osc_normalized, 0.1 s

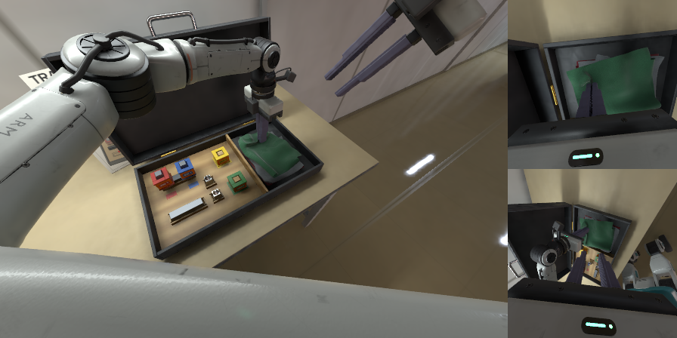R 499 -128 1092, 10 51 -85, -72 -56 -42, 30. L 584 23 842, -1 -2 -100, -77 -63 2, 2. Base. Head 6 54. Camera 142 7 1267, 58 6 -81, 10 -100 0

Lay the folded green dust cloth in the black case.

[0.000, 0.000, 0.000, 0.000, 0.000, 0.000, 0.53, 0.024, 0.018, -0.002, 0.000, 0.000, 0.000, 0.61, 0.000, 0.000, 0.000, 0.000, 0.000]
